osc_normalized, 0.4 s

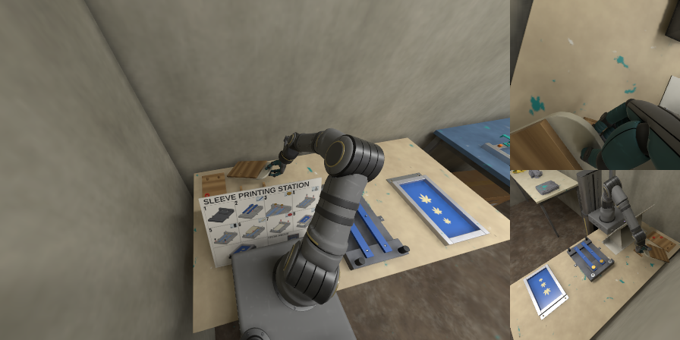R 510 -34 114, 37 78 -51, -34 -40 -85, 3, tips 12 33 103, 18 49 105, 3 50 105. Base. Camera 14 141 737, 62 -14 -77, -22 -98 0

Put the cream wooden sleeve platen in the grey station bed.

[0.169, -0.063, 0.015, -0.017, 0.006, 0.222, 1.00, 0.003, -0.014, 0.011, 0.002, 0.014, 0.012, 0.002, 0.004, 0.007, 0.000, 0.000, 0.000]
